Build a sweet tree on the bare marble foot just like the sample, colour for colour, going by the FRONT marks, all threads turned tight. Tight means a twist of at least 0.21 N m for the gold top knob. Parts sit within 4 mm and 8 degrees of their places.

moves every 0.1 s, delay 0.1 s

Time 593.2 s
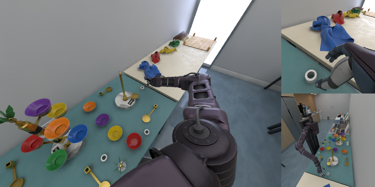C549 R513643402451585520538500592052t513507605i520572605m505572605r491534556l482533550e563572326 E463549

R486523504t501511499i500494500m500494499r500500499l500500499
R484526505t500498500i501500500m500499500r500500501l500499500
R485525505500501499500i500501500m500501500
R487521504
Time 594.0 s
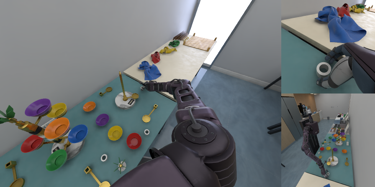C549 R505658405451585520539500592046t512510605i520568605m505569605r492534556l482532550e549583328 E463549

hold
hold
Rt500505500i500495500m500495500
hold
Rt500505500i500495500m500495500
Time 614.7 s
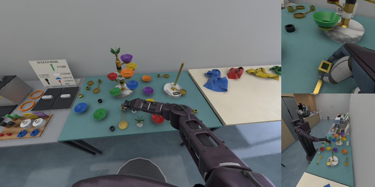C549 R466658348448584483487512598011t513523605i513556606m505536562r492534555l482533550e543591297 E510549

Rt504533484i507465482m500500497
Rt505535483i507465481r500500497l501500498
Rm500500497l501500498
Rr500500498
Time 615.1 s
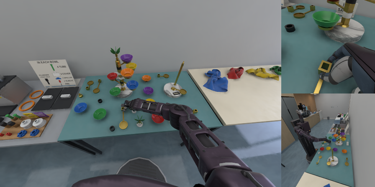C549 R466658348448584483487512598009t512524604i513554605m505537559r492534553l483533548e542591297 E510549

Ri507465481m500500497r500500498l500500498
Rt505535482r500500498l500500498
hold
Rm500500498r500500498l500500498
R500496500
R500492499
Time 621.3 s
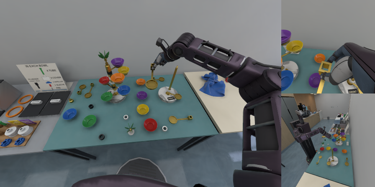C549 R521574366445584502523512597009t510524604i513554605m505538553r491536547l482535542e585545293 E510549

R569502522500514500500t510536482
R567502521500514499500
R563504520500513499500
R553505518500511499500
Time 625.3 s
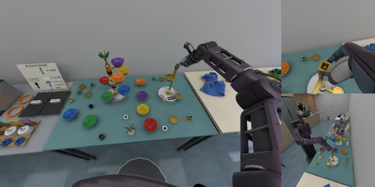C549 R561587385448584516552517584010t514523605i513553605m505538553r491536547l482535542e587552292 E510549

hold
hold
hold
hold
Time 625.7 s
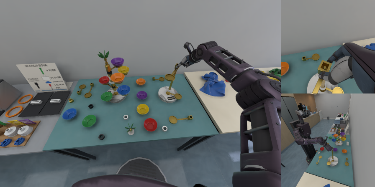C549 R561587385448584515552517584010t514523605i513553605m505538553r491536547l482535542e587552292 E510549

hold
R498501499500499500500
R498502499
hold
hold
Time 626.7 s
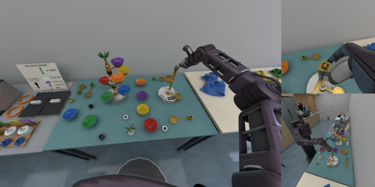C549 R561593386447584515551517584010t513523605i513553605m505538553r491536547l482535542e586556292 E510549

R499547499
R499549499
R499549499
R499549499e489523502
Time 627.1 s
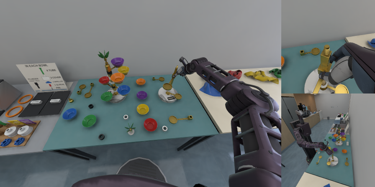C549 R561608386447584515551517584010t513523605i513553605m505538553r491536547l482535542e585563292 E510549

R499549499e486523503
R499546499t506536481e484523503
R499542498e483524503
R499533498e485518502
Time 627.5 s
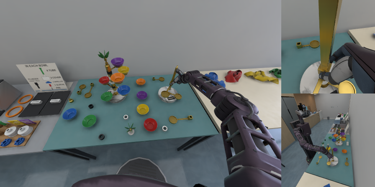C549 R561627386447583515551517585010t513523605i513553605m505538553r491536547l482535542e580573293 E510549

R499523498
R499514499
R499507499
hold
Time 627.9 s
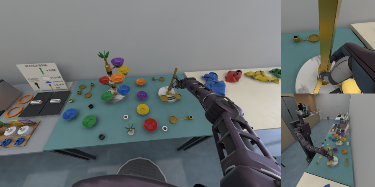C549 R561637385447583515551517584010t513523604i513554605m505538553r491536547l482535542e575578294 E510549

hold
hold
R499500499500500500500t503520493i503482493
Rt499500500i500499500
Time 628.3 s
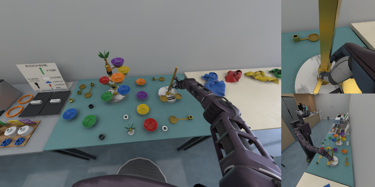C549 R561638386447583515551517584010t513523604i513553605m505538553r491536547l482535542e575579294 E510549

Rt500498500i500502500
Rt500497500i500504500
Rt500491499i500510499m500500502r500500501l500500501
Rt500487499i500516499m500500505r501497503l500498504
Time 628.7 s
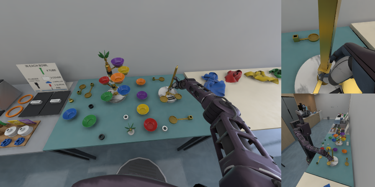C549 R561638386447583515551517584015t513520605i513557605m505538553r491536547l482535543e574579294 E510549

R498498499t500491500i500511500r500499505l500499503
Rt500496500i500504500m500500505r500499503l501499505
Rm500499504r500500502
Rt500501500m500499504r500500502l501499503
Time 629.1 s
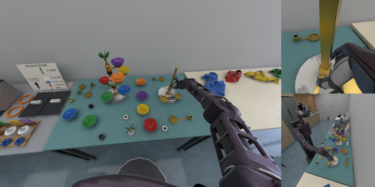C549 R561638386447583515551517584032t512509604i513570605m505537558r492534551l482533546e574579294 E510549

hold
Rr500500502l500500501
Rr500500502l500500501
hold
R501497498r500500501
R503495496r500500501
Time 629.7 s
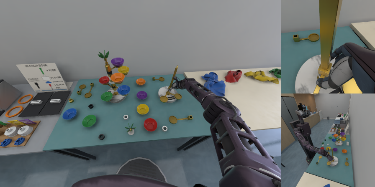C549 R561638386447583515551517584030t512510604i513569605m505536562r492534555l482533550e575579294 E510549

R508490493
R512485488
R514481483501499499500
R511480477501498499500
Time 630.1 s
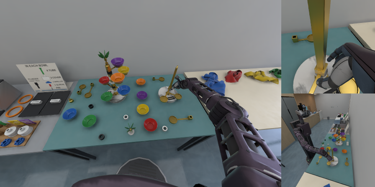C549 R564635384447583515551517584030t512510604i513569605m505536562r492534555l482533550e580577292 E510549

R501482471501496499500
R487487464500494500500
R471493457501491500500e528494476
R459499452501488500500e523497476
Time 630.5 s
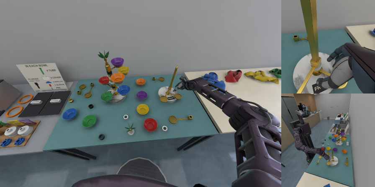C549 R564629372447584513547515587030t512510604i513569605m505536562r492534555l482533550e595573281 E510549

R452502450501487499500e517502479
R449503449501487499500e512506482
R448503449501487500500e508509485
R448503449501486500500e505510488
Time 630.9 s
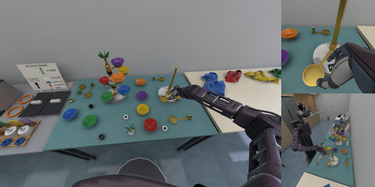C549 R547629354447585507533513594030t512510604i513569605m505536562r492534555l482533550e601574274 E510549

R448503449501486500500e502511491
R448503450501486500500e499513494
R448503449501487500500e496515497
R448503449501487500500e493517499
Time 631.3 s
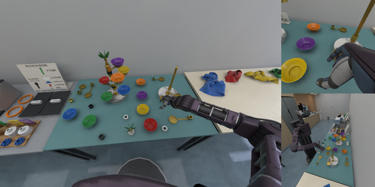C549 R529630335447585500516511598030t512510604i513569605m505536562r492534555l482533550e601579271 E510549

R448503452502487500500e489518503
R447503456502486501500
R443502462502485501500
R439501469502483500500
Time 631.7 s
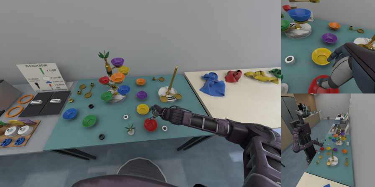C549 R510631317447585493500508600030t512510604i513569605m505536562r492534555l482533550e595587274 E510549

R435501477502482500500e460516529
R431501484502481500500e453513533
R429500488503481501500e448508534
R429500490503481501500
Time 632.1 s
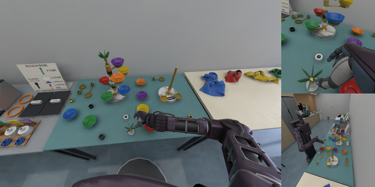C549 R486632309450585483477505597030t512510604i513569605m505536562r492534555l482533550e578592285 E510549

R431503490503481501500
R433509490502481501500
R439516491502483502500e447504514
R448522493502486502500e453505509
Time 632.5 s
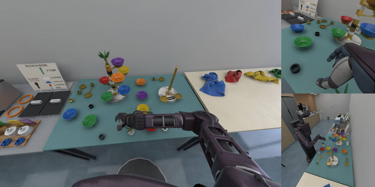C549 R464633305454585475456502590030t512510604i513569605m505536562r492534555l482533550e562594292 E510549

R461522495501490501500
R473519496501493501500
R485512498
hold
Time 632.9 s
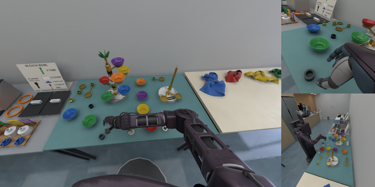C549 R447641302457585470442500582030t512510604i513569605m505536562r492534555l482533550e546595294 E510549

R498502500500499500500
hold
hold
hold
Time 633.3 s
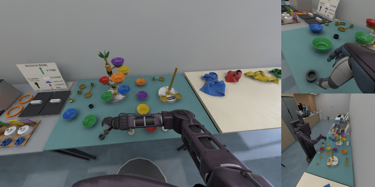C549 R446642302457585469441500581030t512510604i513569605m505536562r492534555l482533550e546595294 E510549

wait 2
R501501500
hold
R501501500
hold
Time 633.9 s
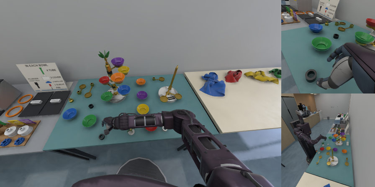C549 R446642302457585469442500581030t512510604i513569605m505536562r492534555l482533550e546595294 E510549

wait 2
Ri500501501m500500501
Rt500495501i501506501m499501510
Rt500488501i504512501m498512529
Rt500483500i505516499m499531539
Rt500485498i505511499m501548530
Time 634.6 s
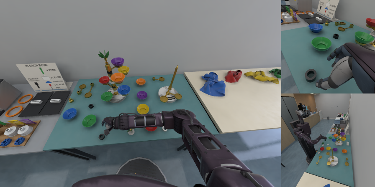C549 R446642302457585469442500581040t512504605i514576606m505538576r492534555l482533550e546595294 E510549

Ri504507498m501536514
Rm501523501
Rm501510499
hold
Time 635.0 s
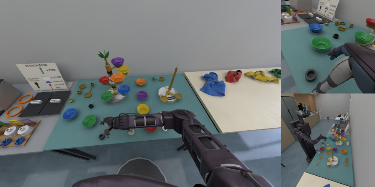C549 R446642302457585469442500581081t512490603i519586605m505584606r492534555l482533550e546595294 E510549

R499501499t500511501i500490500m500488500
R498502499t500516501m500488500
R497505498t500514500i500491499m500489499
R495508497t500511500i500492499m500490500
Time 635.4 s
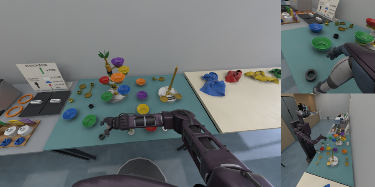C549 R446643302457585469442500581062t512502605i520576606m505578605r492534555l482533550e546596294 E510549

R494511495t500509500i500496500m500493500r500500499l500500499
R493512494t500504500i500496500m500496500r500500501l500501500
R493512494t501510499i500495500m500496499r500500499
R493512495500501500500t501520497i500490499m500491498r500500498l500500498
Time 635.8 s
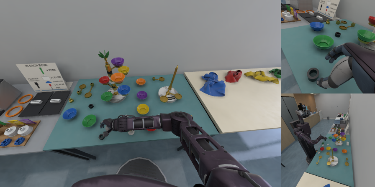C549 R445646301457585469442500581047t512511604i520571605m505570605r492534555l482533550e544598292 E510549

R493512495t500497500i501500500m500499500r500501500l500499500e493513489
R493512495i500503500r500500501e493514487
R493513494e493514487
R493513494e492513488
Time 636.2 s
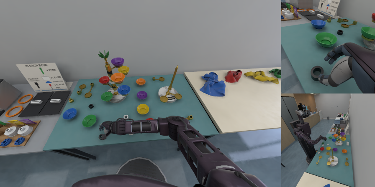C549 R442652299457585469442500582042t513513604i520568605m505568605r492534555l482532550e541604287 E510549

R493513495e492513488
R493512496e492512488
R494511496e493511488
R495509496e495510489
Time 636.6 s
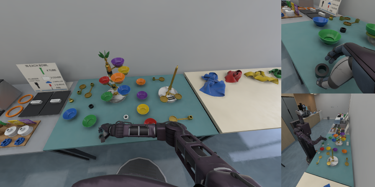C549 R439656297457585469442500582046t513510604i520568605m505568605r492534555l482532550e538608283 E510549

Re497507492
R499502499
hold
R500501500
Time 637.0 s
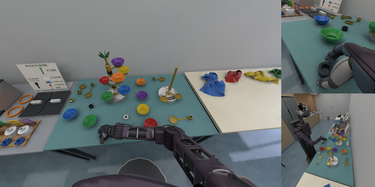C549 R438658297457585469442500582046t513510604i520568605m505568605r492534555l482532550e537610281 E510549

hold
Rt500506500i500495500m500495500
hold
Ri500495500
Rt500504500i500495500m500496500
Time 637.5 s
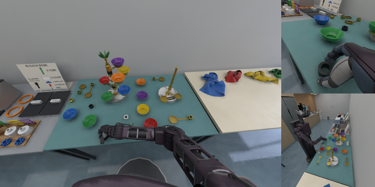C549 R438658297457585469442500582038t513514604i520565605m505565605r492534555l482532550e537610281 E510549

Rt500504500i500495500m500496500
Ri500496500m500496500
Rt500499500i501500500m500496500
Rt500499500m500501500
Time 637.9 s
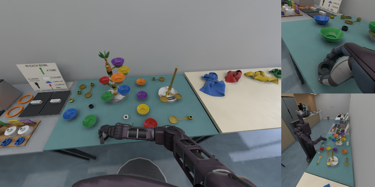C549 R438658297457585469442500582031t513516604i520560605m505559605r492534555l482532550e537610281 E510549

Rt501508499i500497500m500498500r500500499
Rt501515497i499493499m500495498r500500498l501501498
Rt501519496i499491498m500492498r500500497
Rt501516496i499491497m499492497l501500498
Rt501517496i498489497m499490497r500500498l500500498
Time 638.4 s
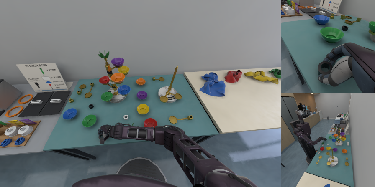C549 R438658297457585469442500582028t512519604i520559605m506559605r492534553l482533548e537610281 E510549

Rr500500498l500500498
Rm500491498r500500498l500500498
Rt502518495i499490498m500492498r500500498l500500498
R500498500
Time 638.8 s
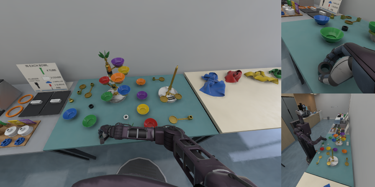C549 R438658297457585469442500582027t512519604i519559605m505558605r492534551l482533546e537610281 E510549

R500493500r500500498l500501498
R500485500e503502498
R502477501e506502499
R509469503500502500500r500501499l500501499e513499502
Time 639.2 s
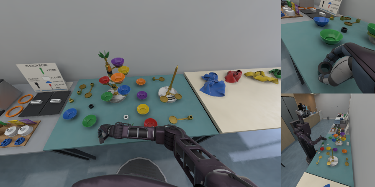C549 R439655297457585469442500582027t512519604i520559605m505559605r492534549l482534544e538610281 E510549

R520464508500504500500
R533462513500506500500
R545463517500508500500
R554465521500510500500r499501499
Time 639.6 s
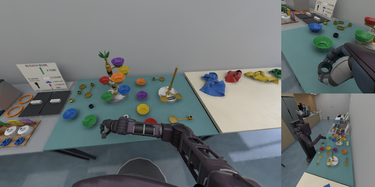C549 R447642300455585472447500585027t513519604i520559605m505559605r492534548l482535543e545609283 E510549

R560466523500511500500e553482503
R562465524500511500500e555478502
R562465524500511500500e554475499
R562466524499511500500e552474495
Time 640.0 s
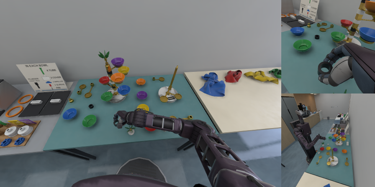C549 R469629309451585479459499591027t513519604i520559605m505559605r491535547l482535543e563603284 E510549

R561466524499511500500e550471492
R562466524500511500500e549469489
R562465524500512500500
R562466524500512500500
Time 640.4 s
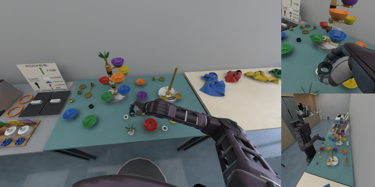C549 R492616318449585486473499596027t513519604i520559605m505559605r491535547l482535543e582593281 E510549

R561465524500511500500t501517496r500501500
R561465524500511499500
R560465524499511499500
R560466524499512500500
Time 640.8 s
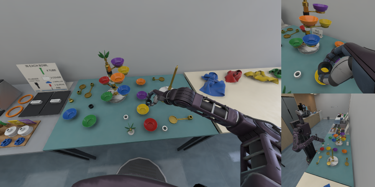C549 R515603328447585494487499599027t512519604i520559605m505558605r491536547l482535543e597581275 E510549

R561465524500512500500
R561466524500511500500e521472479
R561465524500511499500e517474482
R557467523500511500500e513478485
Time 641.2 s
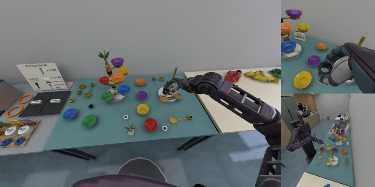C549 R541589338447585502504500600027t512519604i520558605m505558605r491536547l482535543e608568265 E510549

R550470520500510500500
R540477515500508500500
R529483511500506499500
R517490506
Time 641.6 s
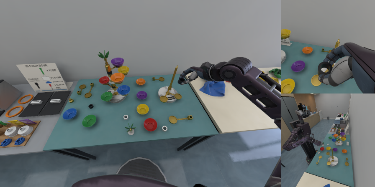C549 R556580344447584507514501599027t512519604i520558605m505558605r491536547l482535543e610563263 E510549

hold
R501498501
hold
hold
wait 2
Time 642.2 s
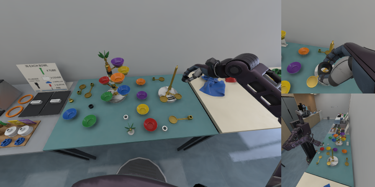C549 R559578346448585508516500599027t512519604i520558605m505558605r491536547l482535543e610562263 E510549

R498500499
R497500499
hold
R498499499
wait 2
B502497502
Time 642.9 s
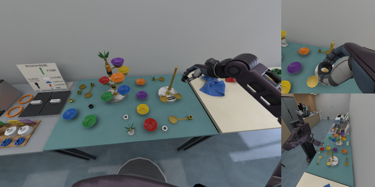C549 R559578346448585508516500599027t512519604i520558605m505558605r491536547l482535543e610562263 E510549

B508490510
B517479520
B526467530
B534458538
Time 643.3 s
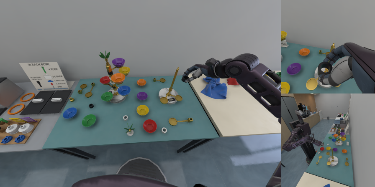C549 R560578346448585509516500599027t512519604i520558605m505558605r491536547l482535543e611562261 E510549

B539453544
B541452546
B540452546
B537455543
